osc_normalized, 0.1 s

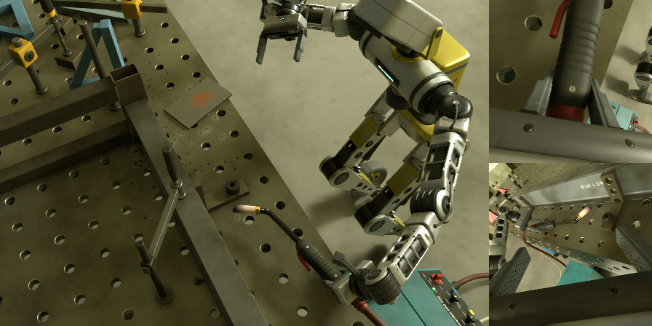R 411 -111 292, 62 70 -34, 59 -71 -39, 110. L 552 433 64, 15 -58 -80, -98 -21 -3, 41. Camera 933 871 1354, -22 -54 -81, -89 45 -6

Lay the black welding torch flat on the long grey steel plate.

[0.000, 0.000, 0.000, 0.000, 0.000, 0.000, -1.00, -0.003, -0.003, 0.036, 0.000, 0.000, 0.000, 0.44]
